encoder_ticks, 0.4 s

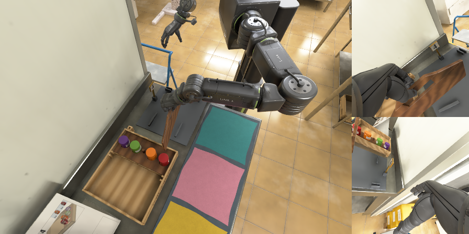R joints 138 12 -139 140 46 -43 123, 378 -29 222, 0 0 -100, 92 39 0, 81, tips 13 -10 103, 18 89 104, 3 90 105, -11 90 102, -24 88 86. L joints 87 103 -91 122 90 -49 -2, 403 404 225, 0 0 -100, -94 35 0, 2, tips 12 -31 104, 18 -46 105, 4 -46 105, -8 -36 47, -19 -35 42. Torso joints 840. Base. Camera 381 839 857, 0 -53 -85, -100 5 -3
3620,2189,467,3645,2571,1564,3453,81,13,-10,103,18,89,104,3,90,105,-11,90,102,-24,88,86,3034,3218,1018,3434,3070,1487,2025,2,12,-31,104,18,-46,105,4,-46,105,-8,-36,47,-19,-35,42,840,0,0,2048

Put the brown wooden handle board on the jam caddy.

3620,2190,467,3645,2571,1564,3453,81,13,-10,103,18,89,104,3,90,105,-11,90,102,-24,88,86,3021,3176,1033,3385,2936,1475,2252,0,14,-59,91,16,-31,99,4,-32,97,-8,-35,48,-18,-35,42,840,0,0,2048
